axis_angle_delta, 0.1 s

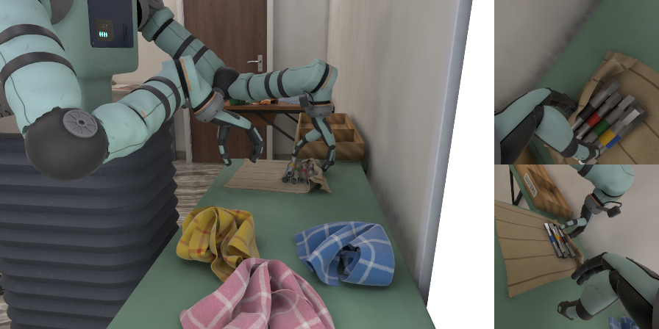R 357 -44 82, 8 3 -100, 91 41 9, 39, tips 12 14 104, 18 65 105, 4 65 105. L 499 115 34, -56 3 -83, -83 5 56, 60, tips 12 -3 105, 18 -75 105, 4 -76 105. Base. Camera 482 -786 297, -14 95 -29, 99 14 -1

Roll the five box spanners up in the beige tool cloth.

right position: 0.0 0.0 0.0; gripper: 3.9; thumb: 0.0 0.0 0.0; index: 0.0 0.0 0.0
left position: 0.1 0.0 -0.1; gripper: 6.0; thumb: 0.0 0.0 0.0; index: 0.0 0.0 0.0; middle: 0.0 0.0 0.0
base: 0.0 0.0 0.0
